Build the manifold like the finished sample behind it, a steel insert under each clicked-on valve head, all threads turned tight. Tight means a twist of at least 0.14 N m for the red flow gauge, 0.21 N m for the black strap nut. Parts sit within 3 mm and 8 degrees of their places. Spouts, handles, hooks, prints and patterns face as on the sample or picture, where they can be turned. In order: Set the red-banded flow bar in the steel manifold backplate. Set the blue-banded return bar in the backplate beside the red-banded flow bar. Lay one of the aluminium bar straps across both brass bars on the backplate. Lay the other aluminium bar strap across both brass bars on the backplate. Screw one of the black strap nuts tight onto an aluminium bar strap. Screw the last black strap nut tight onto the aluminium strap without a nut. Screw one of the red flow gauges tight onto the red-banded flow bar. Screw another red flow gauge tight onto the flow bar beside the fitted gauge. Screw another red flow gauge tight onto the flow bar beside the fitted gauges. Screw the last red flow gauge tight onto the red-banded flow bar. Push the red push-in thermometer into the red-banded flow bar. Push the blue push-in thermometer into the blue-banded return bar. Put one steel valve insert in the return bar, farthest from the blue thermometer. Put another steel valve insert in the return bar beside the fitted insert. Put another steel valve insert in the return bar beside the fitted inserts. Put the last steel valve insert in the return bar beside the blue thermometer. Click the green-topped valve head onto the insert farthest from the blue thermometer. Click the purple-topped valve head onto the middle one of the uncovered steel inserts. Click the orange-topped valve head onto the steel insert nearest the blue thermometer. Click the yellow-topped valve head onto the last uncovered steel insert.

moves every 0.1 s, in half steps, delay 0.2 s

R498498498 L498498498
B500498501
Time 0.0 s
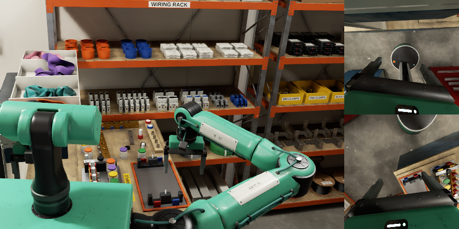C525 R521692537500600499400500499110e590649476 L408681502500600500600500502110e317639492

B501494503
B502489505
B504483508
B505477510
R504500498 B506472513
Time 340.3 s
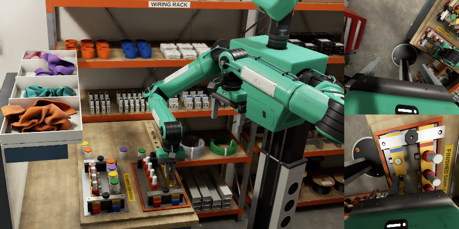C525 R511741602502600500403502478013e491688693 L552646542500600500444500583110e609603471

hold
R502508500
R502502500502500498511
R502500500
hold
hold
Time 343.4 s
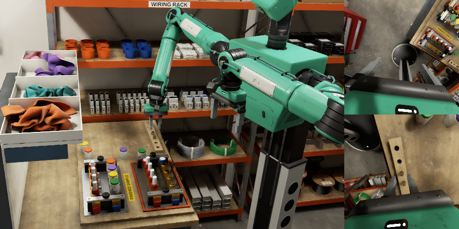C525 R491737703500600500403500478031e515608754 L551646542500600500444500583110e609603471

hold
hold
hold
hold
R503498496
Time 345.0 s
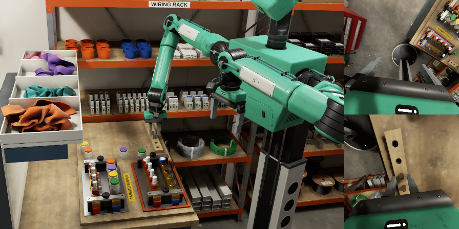C525 R491748704500600500403500478031e512616753 L551646542500600500444500583110e609603471

hold
R502498498500500500469
hold
hold
hold
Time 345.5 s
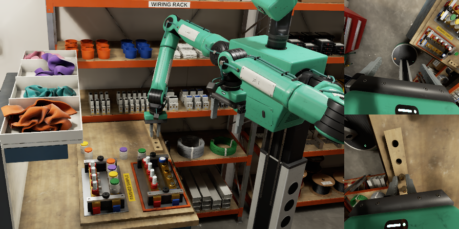C525 R491748704500600500403500478013e511617753 L551646542500600500444500583110e609603471

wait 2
R504482501
R504462501
R502436498
R503420492
R509422469
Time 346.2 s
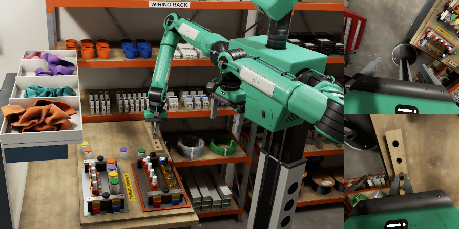C525 R491745704500600500403500478013e512614753 L551646542500600500444500583110e609603471

R515438440
R519460416
R519478400
R522486394
R522486394
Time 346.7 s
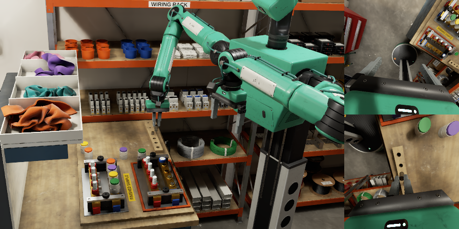C525 R494727690500600500403500478013e514611753 L551646542500600500444500583110e609604471

R522486394
R524488394
R522488392
R522490392
R522494394e453618420
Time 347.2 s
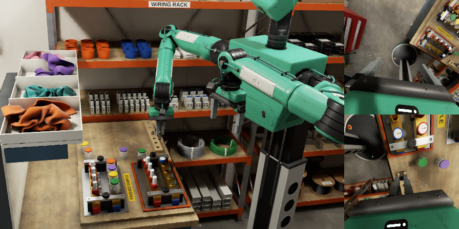C525 R499725661500600500403500478013e503640746 L551646542500600500444500583110e609603471

R522498394e455610408
R522502392e459604399
R524504394
R521506398
R520510410
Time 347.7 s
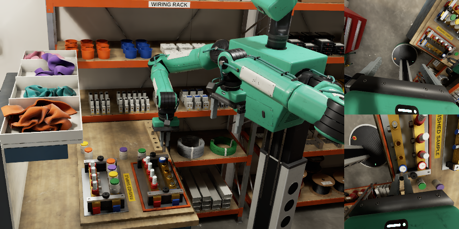C525 R505724632500600500403500478013e492670720 L551646542500600500444500583110e609603471

R515520440498500502500
R508526471
R503518490
hold
hold
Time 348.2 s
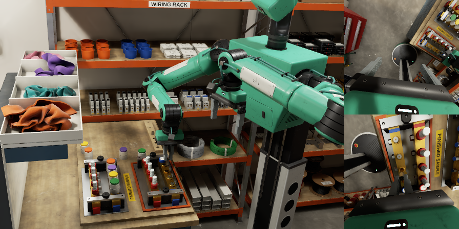C525 R508729615499600500403499478013e490680706 L551646542500600500444500583110e609603471

hold
hold
hold
R502498502
R501498504
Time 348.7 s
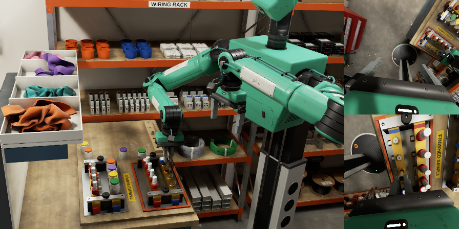C525 R508730615500600500403499478013e490680706 L551646542500600500444500583110e609603471

hold
hold
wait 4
R502510498502500498500
R501520496
R500522498502500498500
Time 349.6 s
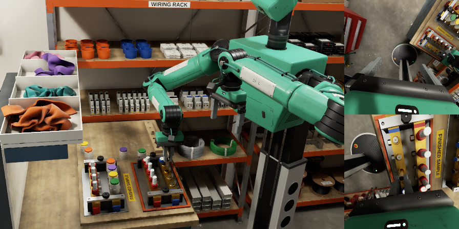C525 R508730615500600500403500478013e490680706 L551646542500600500444500583110e609603471

R502516500
R502512500
R502510500
R502506500
hold
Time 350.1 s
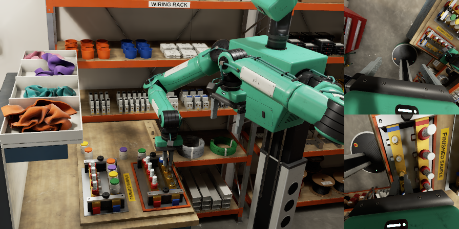C525 R508735615501600502403501478013e491682705 L551646542500600500444500583110e609603471

hold
R502510500
R502518500
R502522500
R502524500
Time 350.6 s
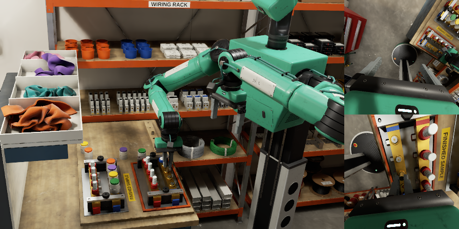C525 R508736614501600501403501478013e491682705 L551646542500600500444500583110e609603471

R502526500
R502526500
R502524502
R502522502
R502524502
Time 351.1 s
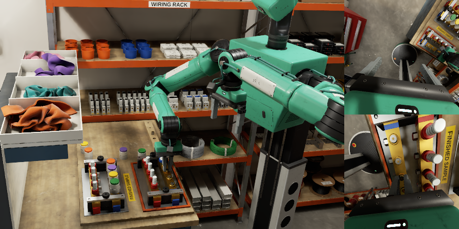C525 R508741614501600501403501478013e493684705 L551646542500600500444500583110e609603471

R502522500
hold
hold
R502508500
R502500500500500500511
hold
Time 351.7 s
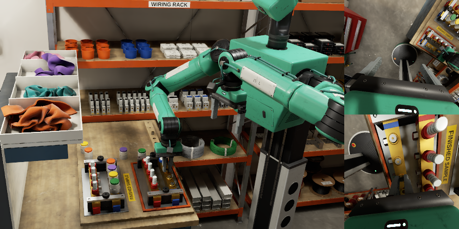C525 R508742614501600501403501478013e493684705 L551646542500600500444500583110e609604471

hold
hold
hold
hold
R502496500
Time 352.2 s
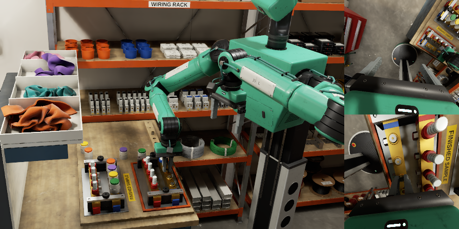C525 R508742614501600502403501478023e493684705 L551646542500600500444500583110e609603471

R502478502
R499460510498500502507
R495452534
R491454561
R485470587498500500500
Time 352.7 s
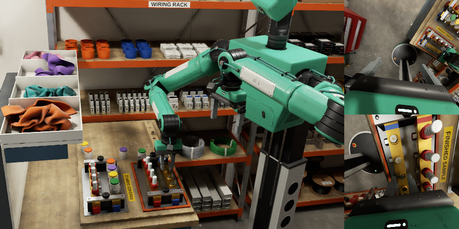C525 R507738615500600501403500478031e492682706 L551646542500600500444500583110e609603471

R483488603
R482496606
R482498605
R482500605
R483502603
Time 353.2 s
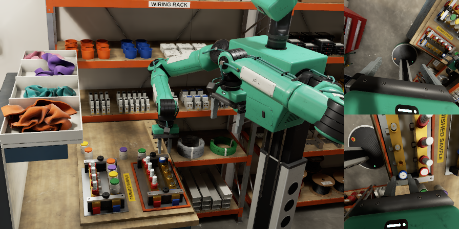C525 R503731637500600500403500478031e496664729 L551646542500600500444500583110e609603471

R482504605
R482506606
R482508605
R482508605
R483508603
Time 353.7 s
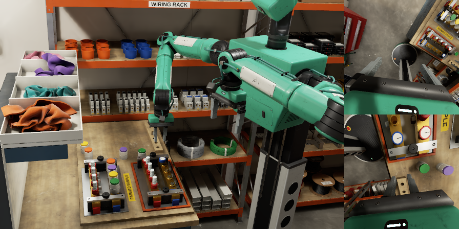C525 R498732666500600500403500477031e505635748 L551646542500600500444500583110e609604471

R482508605
R483508603
R483506603
R483506601e522452503
R484508593e514464500
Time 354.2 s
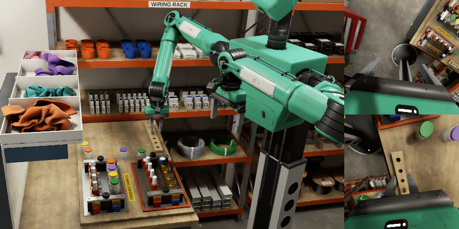C525 R492735697500600499403500477031e514607753 L551646542500600500444500583110e609604471

R490510565e506486499
R496512540e500498500
R500508516
hold
hold
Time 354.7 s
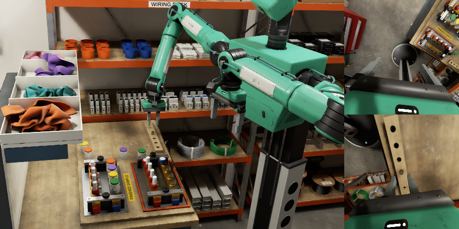C525 R488738714500600499403500477031e516602753 L551646542500600500444500583110e609604471

hold
hold
hold
R505498497
hold
hold
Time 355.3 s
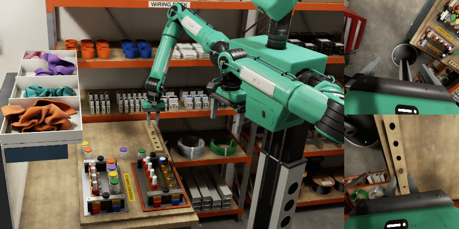C525 R488738715500600500403500477031e516602753 L551646542500600500444500583110e609604471

hold
R504510499
R504524499
R504536499
R504542499
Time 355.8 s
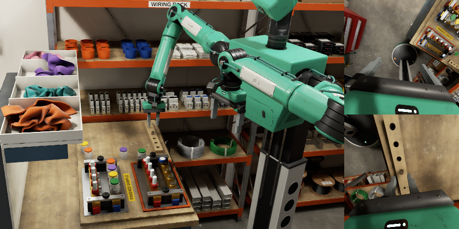C525 R489741715500600500403500477031e515605753 L551646542500600500444500583110e609604471

R504534499
R502520498
R502506500
R504500499
hold
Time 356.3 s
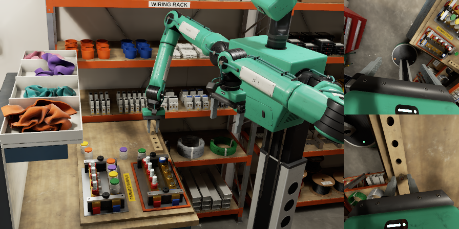C525 R489748715500600500403500477031e513612753 L551646542500600500444500583110e609604471

R502498498500500500469
hold
hold
hold
hold
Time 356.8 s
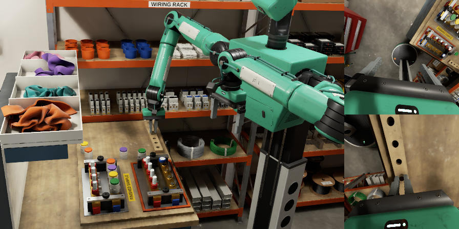C525 R489748714500600500403500477013e513612753 L551646542500600500444500583110e609604471

hold
R502482500
R502462500
R504436499
R505418493
R509422467
R513440437
